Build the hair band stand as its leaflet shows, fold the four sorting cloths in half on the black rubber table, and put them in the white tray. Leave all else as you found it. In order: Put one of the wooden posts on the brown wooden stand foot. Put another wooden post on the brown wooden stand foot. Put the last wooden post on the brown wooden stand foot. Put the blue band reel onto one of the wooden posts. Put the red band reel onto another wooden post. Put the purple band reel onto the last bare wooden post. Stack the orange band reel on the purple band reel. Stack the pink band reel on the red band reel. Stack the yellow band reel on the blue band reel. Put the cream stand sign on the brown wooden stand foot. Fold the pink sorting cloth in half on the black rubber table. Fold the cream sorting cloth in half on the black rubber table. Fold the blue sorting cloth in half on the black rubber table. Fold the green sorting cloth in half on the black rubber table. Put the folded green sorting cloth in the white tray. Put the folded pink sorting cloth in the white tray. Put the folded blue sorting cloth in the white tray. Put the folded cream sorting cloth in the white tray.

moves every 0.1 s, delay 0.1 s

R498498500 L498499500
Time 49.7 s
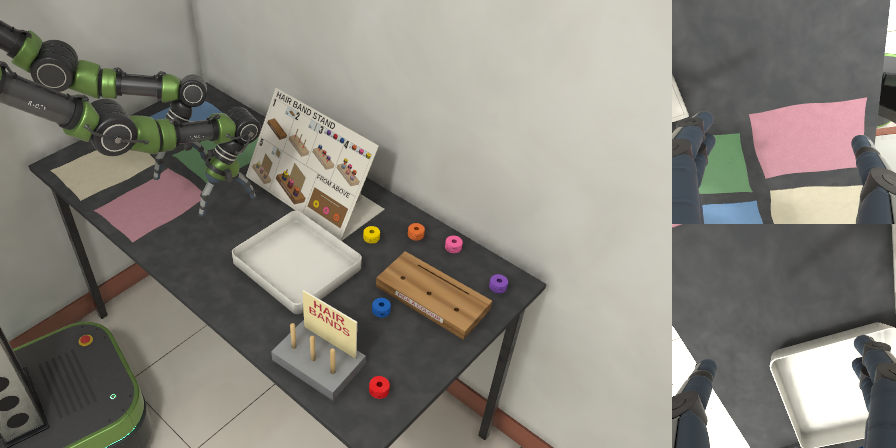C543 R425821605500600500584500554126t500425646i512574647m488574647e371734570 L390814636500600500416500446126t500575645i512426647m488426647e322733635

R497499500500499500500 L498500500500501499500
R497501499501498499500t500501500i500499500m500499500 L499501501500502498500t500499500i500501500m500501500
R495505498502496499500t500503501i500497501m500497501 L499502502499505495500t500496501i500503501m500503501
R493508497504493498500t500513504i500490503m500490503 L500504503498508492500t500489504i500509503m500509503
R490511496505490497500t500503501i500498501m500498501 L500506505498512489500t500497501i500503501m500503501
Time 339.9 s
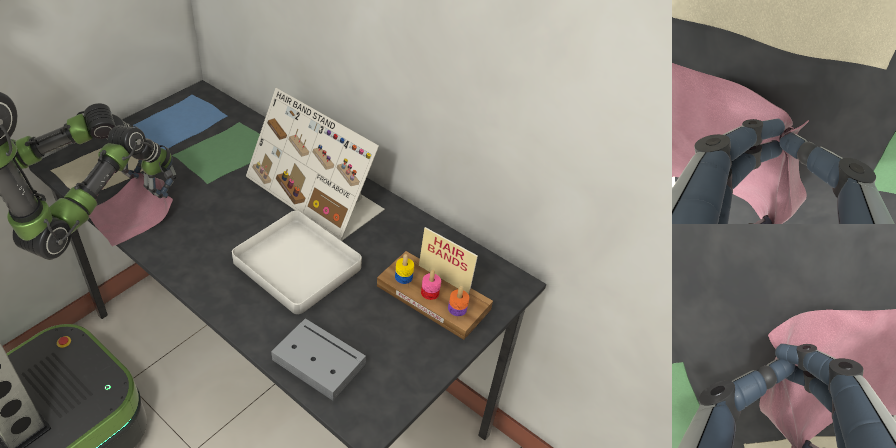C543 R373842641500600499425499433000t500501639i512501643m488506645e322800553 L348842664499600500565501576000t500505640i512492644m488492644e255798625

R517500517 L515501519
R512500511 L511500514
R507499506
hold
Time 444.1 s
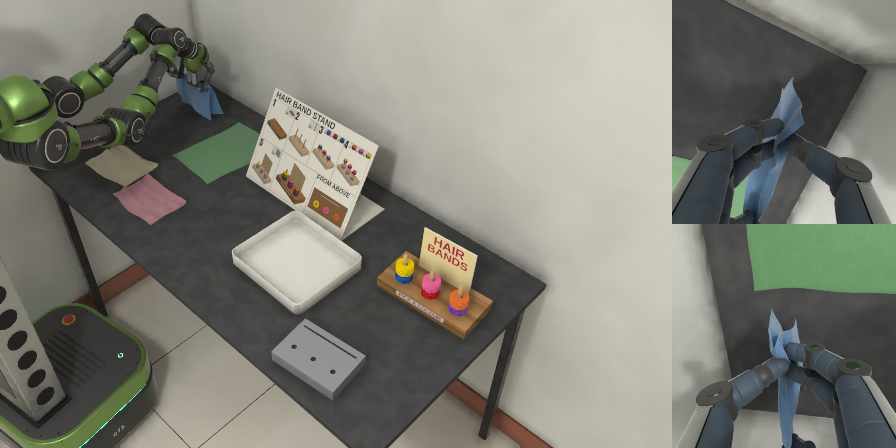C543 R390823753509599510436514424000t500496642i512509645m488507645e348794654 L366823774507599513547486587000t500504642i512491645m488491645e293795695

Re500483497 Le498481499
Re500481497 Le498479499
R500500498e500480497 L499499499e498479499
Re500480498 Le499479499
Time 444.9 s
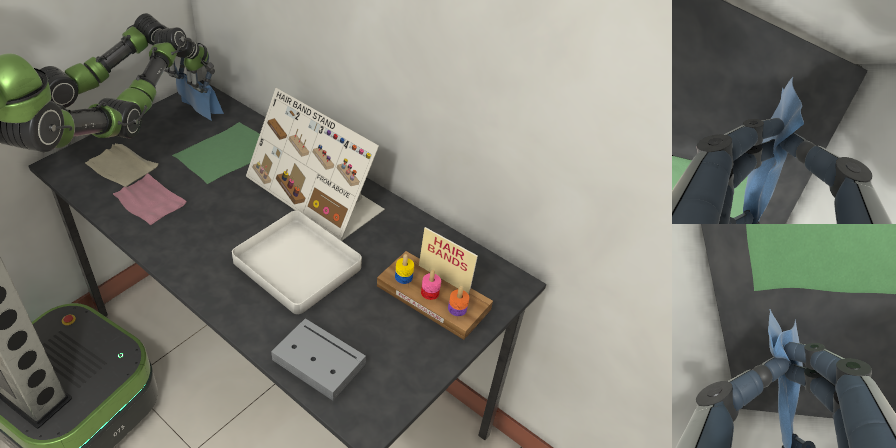C543 R390823753509599510436514424000t500496642i512509645m488507645e348784652 L366823774507599513547486587000t500504642i512491645m488491645e292786693

hold
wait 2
R499501498 L499500498
R499504497 L498503497
R498509496 L497509496
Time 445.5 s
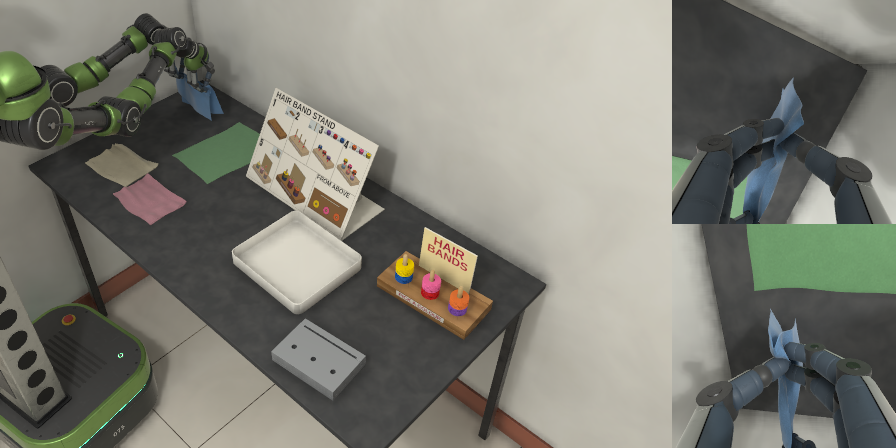C543 R390823753509599510436514424000t500496642i512509645m488507645e348783652 L366823774507599513547486587000t500504642i512491645m488491645e291785693

R496514495501500500500 L496514495
R493517492 L493517492
R490518488502500499500 L490517488501500499500
R487516484503500498500 L487515484502500499500
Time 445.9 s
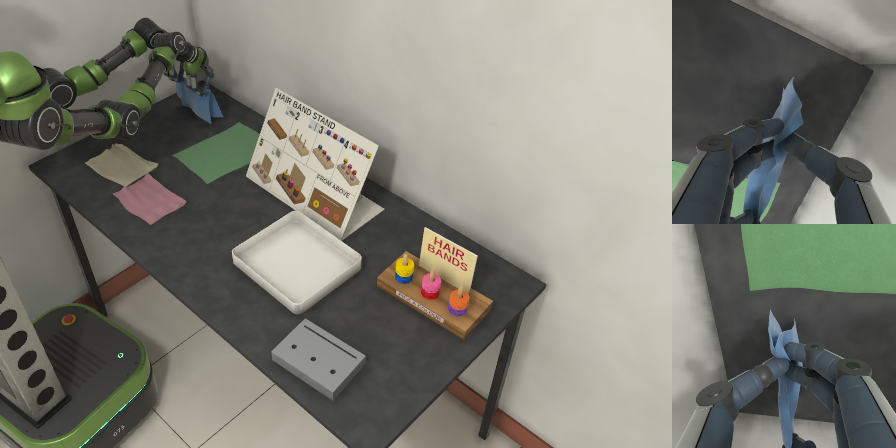C543 R389827752509599511436514424000t500496642i512509645m488507645e347786650 L365827773507599513547486587000t500504642i512491645m488491645e290787692

R484514481503500497500 L484515481503500498500
R482513480503500497500 L482513480504500498500
R481512480503500497500 L481513479504500498500
R481512480503500497500 L481512480504500498500
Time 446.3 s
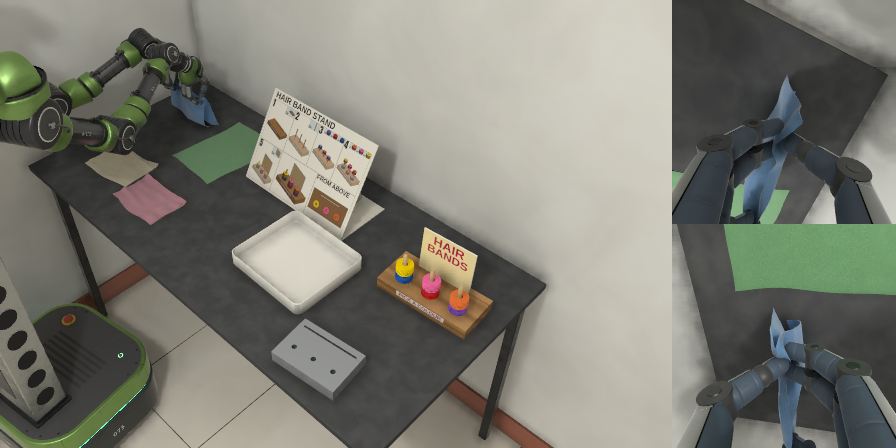C543 R384832747511598514436518425000t500496642i512509645m488507645e343795644 L361832768508598515547482587000t500504642i512491645m488492645e285797687

R481512480503500497500 L481512480504500498500
R482513480503500497500 L481512480504500498500
R483513480504500497500 L482513480504500498500
R483514481504500497500 L483514481504499498500
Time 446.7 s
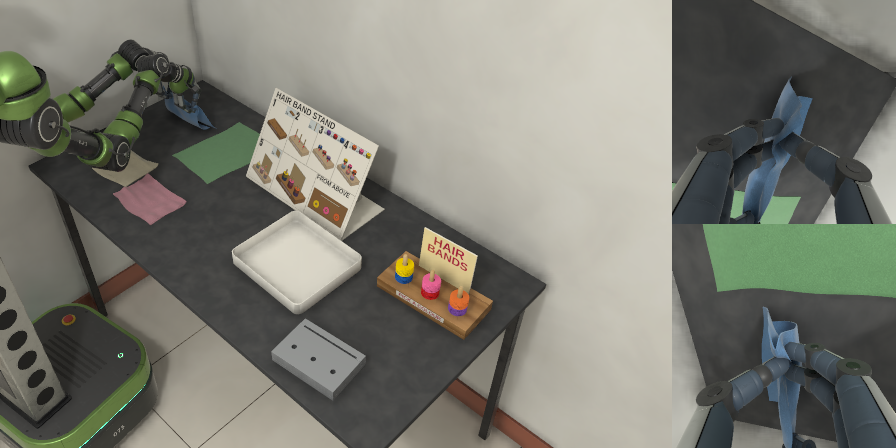C543 R379836741515597517437522426000t500496642i512509645m488507645e339804636 L355836762511597520547478586000t500504642i512491645m488492645e278806680

R484514481504500497500 L483515482504499498500
R484515482504500497500 L484515483505500498500
R485515483504500497500 L484515483505500497500
R485516484504500496500 L485515483505500497500
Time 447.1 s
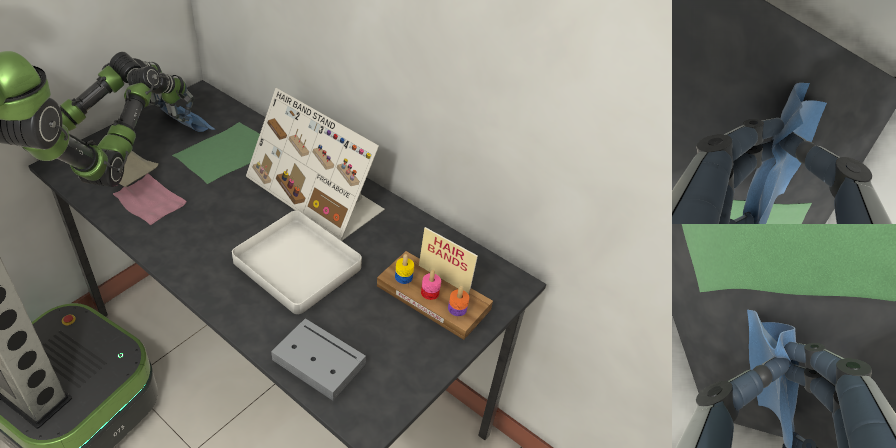C543 R374841736518596521438528427000t500496642i512509645m488507645e335811628 L350841757513596524545473585000t500504642i512491645m488492645e272813673

R485516483504500496500 L485515484505500497500
R485516483504500496500 L485515484505500498500
R485515483504500496500 L485515484505500498500
R486514484504500496500 L486515484505500497500
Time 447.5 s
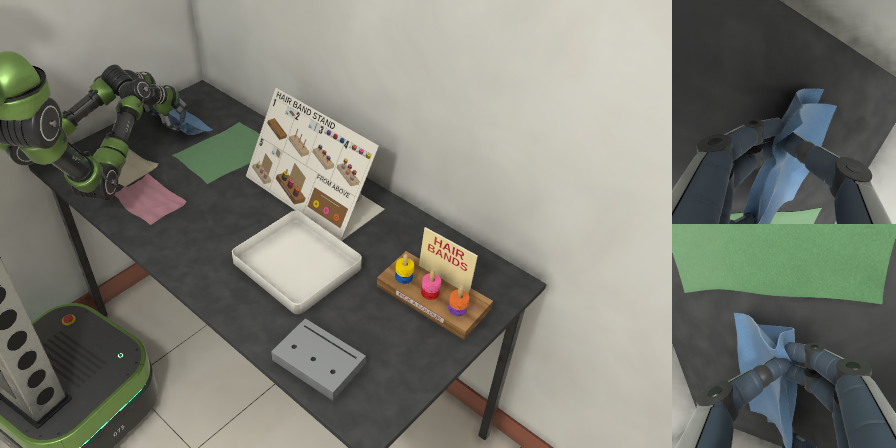C543 R369846731522594526439533428000t500496642i512509645m488507645e332816620 L345846752516594529545467583000t500504642i512491645m488492645e265818666

R487514485504500497500 L487514485505500497500
R488512487504500497500 L488513487505500497500
R490511488504500497500 L489511488504500498500
R493508491 L491508491503500499500
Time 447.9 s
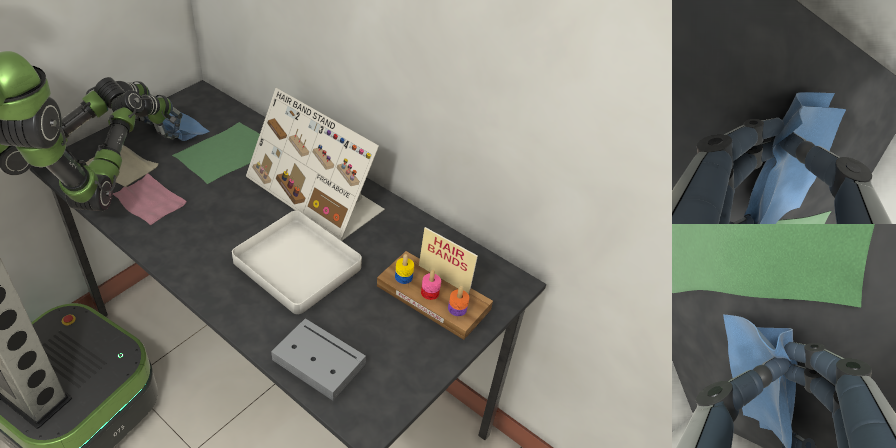C543 R365850727525592530441539430000t500496642i512509645m488507645e329820613 L342850748519592534544461581000t500504642i512491645m488492645e258822660

R495505493502500498500 L494505494502500499500
R497503496
L498501498
hold
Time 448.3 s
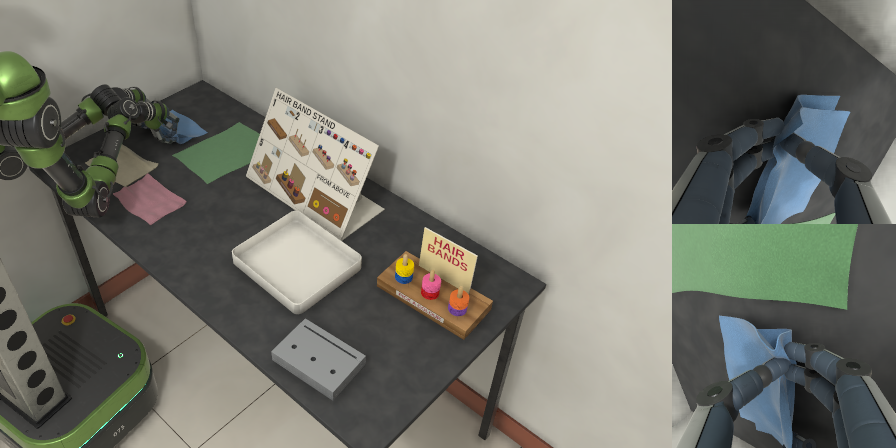C543 R363853724527591532442542431000t500496642i512509645m488507645e328821609 L339852745520591537543458580000t500504642i512492645m488492645e255824657

hold
hold
R499499498 L499499498
R498499497 L498499497
R497498496t500508497i500491497m500492497 L497499496t500492496i500509496m500509496
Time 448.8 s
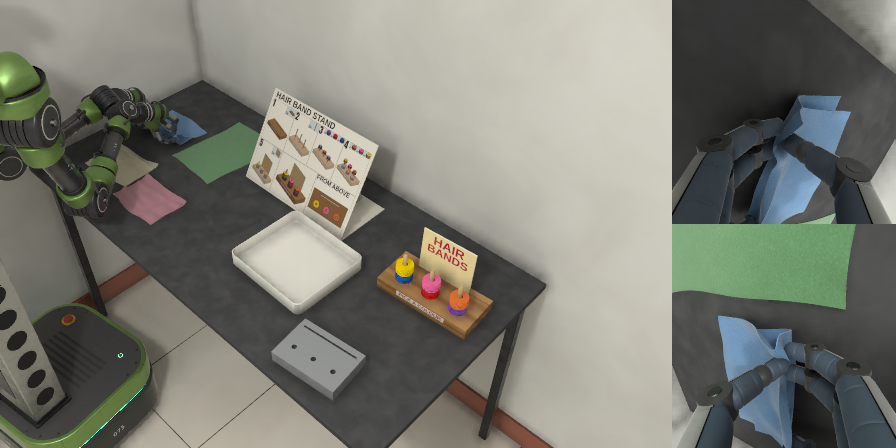C543 R363853724527591532442542431000t500496642i512509645m488507645e328821609 L339853745520591537543458580000t500504642i512492645m488492645e255824656

R496498495t500497501i500499500m500501500 L496498495t500503501i500500499m500500499
R495497494t500489503i500505501m500507501 L495498495t500510503i500495501m500495501
R495497493t500488504i500506501m500508502 L495497494t500513504i500493502m500492502
R495497494t500487503i500509501m500510502 L495498494t500513504i500491502m500491502
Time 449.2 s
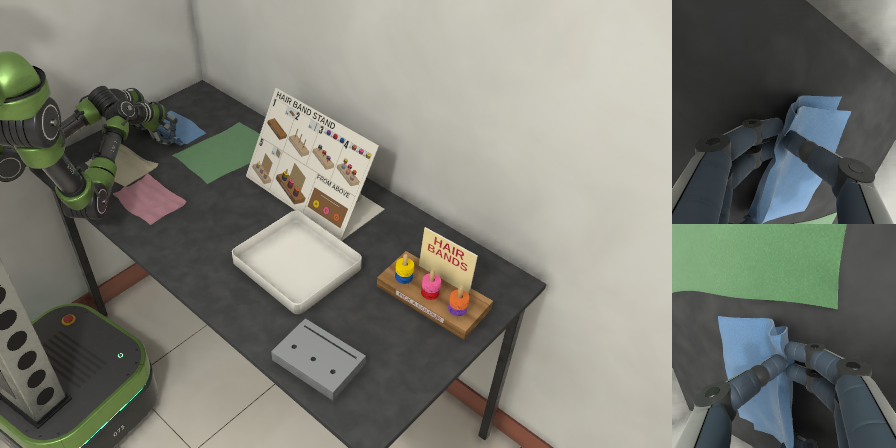C543 R362852723527591532442542431003t500490644i512510646m488510645e327822608 L338852744520591537543458580003t500509643i512490645m488490645e254824655

R495498494t500493502i500506501m500506501 L495498494t500508502i500494501
R494498494t500495500i500505500m500505500 L495498494t500505500i500495500m500495500
R494498494t500497500i500503500 L494498494
R494497494t500496500i500505500m500505500 L494498493t500504500i500495500m500496500
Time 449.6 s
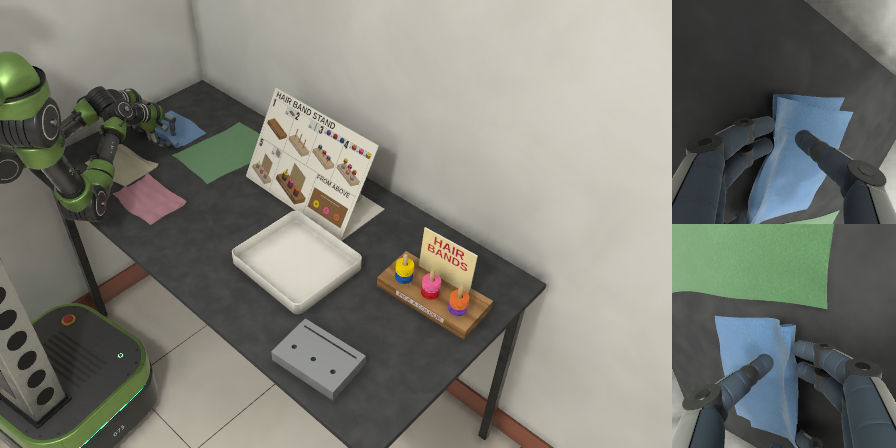C543 R360852721527591532442542431020t500481646i512518647m488518647e327822606 L336852742520591537543458580021t500520646i512482647m488482647e252825654

R494497494t500497500 L494498493t500503500
R494497494t500495500i500505500m500505500 L495496494t500505500i500495500m500495500
R495496494t500497500m500503500 L495495494
R496494495499501502500t500495500i500505500m500505500 L497494496499500501500t500505500i500495500m500495500
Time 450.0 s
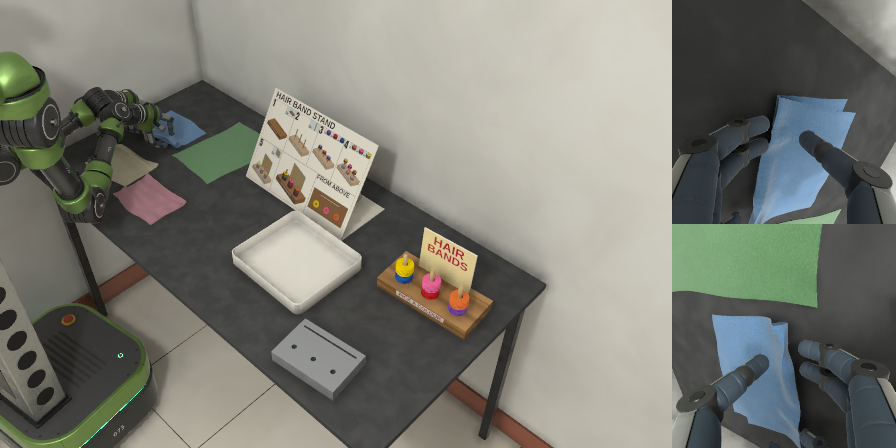C543 R358851720527591532442542431030t500476646i512523647m488523647e326823605 L335851741520591537543458580030t500524646i512477647m488477647e250825653

R498491497498500503500i500503500m500503500 L498491498497500502500
R501485501495500505500t500495500i500505500m500505500 L501485501494500503500t500504500i500495500m500495500
R504480504493500506500t500497500i500503500m500503500 L503480503491500504500t500503500
R506475505491500507500t500496500i500504500m500504500 L505476505490500505500t500504500i500496500m500496500
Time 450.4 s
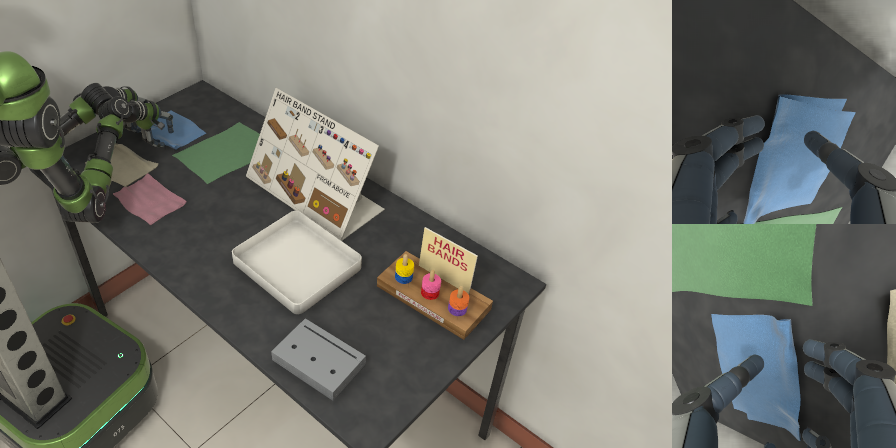C543 R358848719524592529440538430039t500471646i512527647m488527647e326823605 L334848740518592534544462581039t500529646i512472647m488473647e251825653

R506473506490500508500i500503500m500503500 L506474506489500506500i500497500m500497500
R506473506490500509500t500496500i500504500m500504500 L506473506489500506500t500504500i500496500m500496500
R506473506490500509500 L506472506489500506500
R505473506490500509500t500496500i500504500m500504500 L506472506489501506500t500504500i500496500m500496500
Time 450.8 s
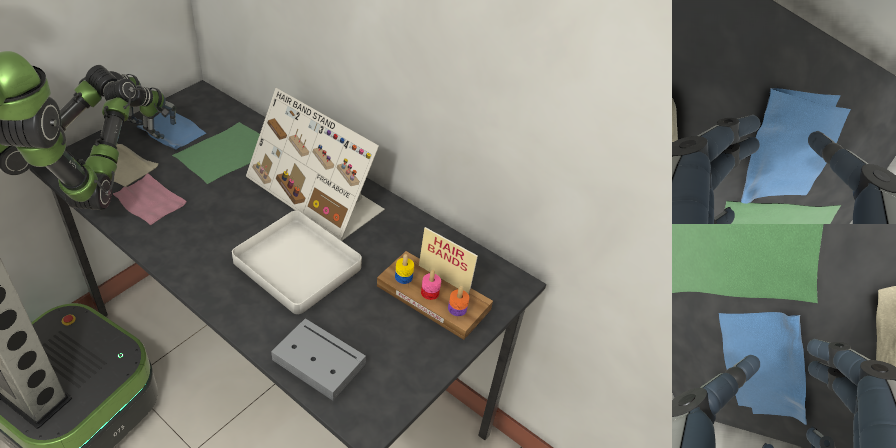C543 R360841721516597520437525426047t500467646i512531647m488531647e329819615 L336841742512597523546474585047t500533646i512468647m488469647e259822660

R506473505490500508500 L505473506489501506500m500496500
R505477504492500507500t500497500i500504500m500504500 L505477505490500505500t500503500i500497500
R504481503494500505500 L503481504492500504500
R502488502496500504500i500502500 L502488502495500503500
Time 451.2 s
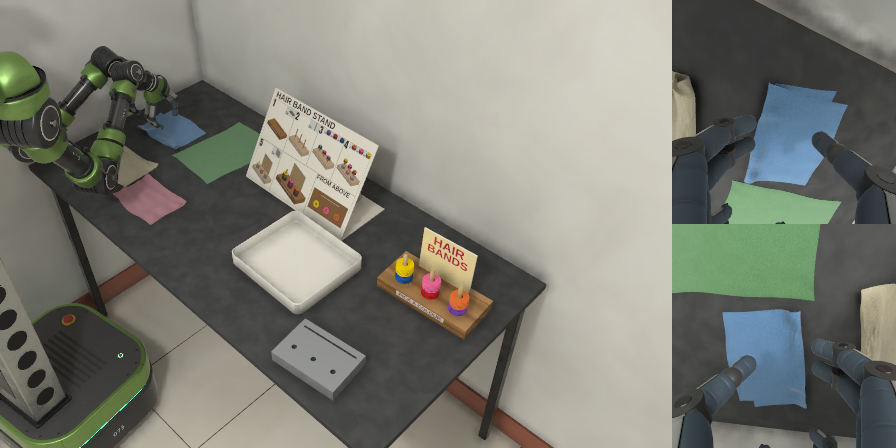C543 R361833723508599510436512425054t500464646i512535647m488535647e332814624 L338833744506599511547487587054t500536646i512465647m488465647e267817669

hold
R500496500
L500498499
hold
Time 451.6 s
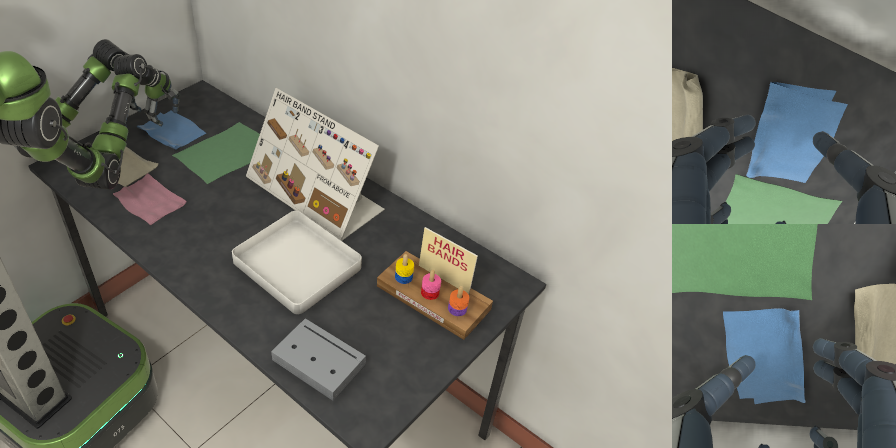C543 R362831723505600507435509424055t500463646i512536647m488536647e333811628 L338831744504600508547491588055t500537646i512465647m488464647e270814672

hold
R502504501 L501504501
R504510503499501501500 L504510503499500501500
R509522508498503502500 L509522507497500501500
R513532512496504503500 L513532511496500502500
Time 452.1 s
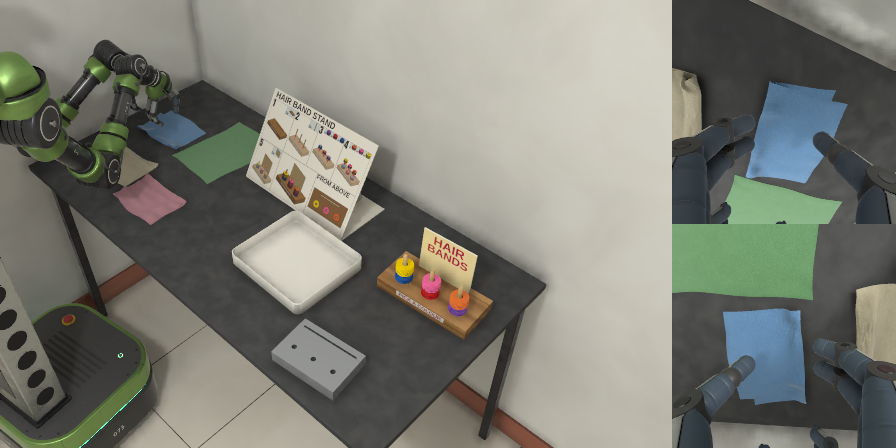C543 R362832724505600507435508424055t500463646i512536647m488536647e333811628 L338832745504600508548491588055t500537646i512465647m488464647e270814672

R517540515496505503500 L516539514495500502500
R518542516496505503500 L517541516495500503500
R517539514496504503500 L515539514495499503500
R514534512497504503500 L513534511496500502500
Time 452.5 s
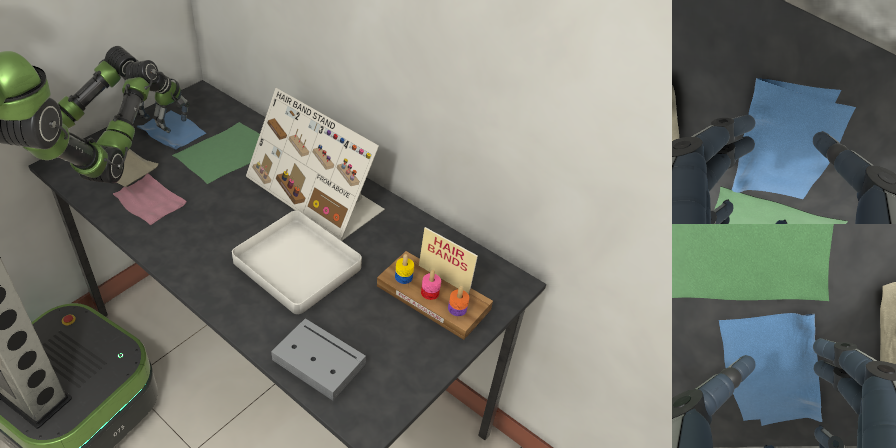C543 R367843728502600502431503427055t500463646i512536647m488536647e336808632 L343843749501600502548497588055t500537646i512465647m488464647e273811675

R510528508 L509528507
R506523505499502501500 L506522504499500500500
R503518502 L503517502
R501513501 L501513501
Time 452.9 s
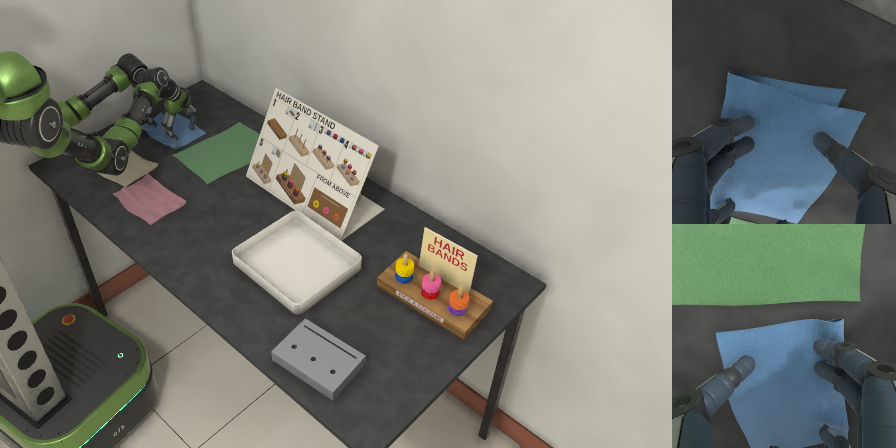C543 R370853731499600499429498430055t500463646i512536647m488536647e338805636 L347853752499600499548502588055t500537646i512465647m488464647e276808678

R500510500 L500510500
R500507499 L500506499
L499504499
Rt500499500
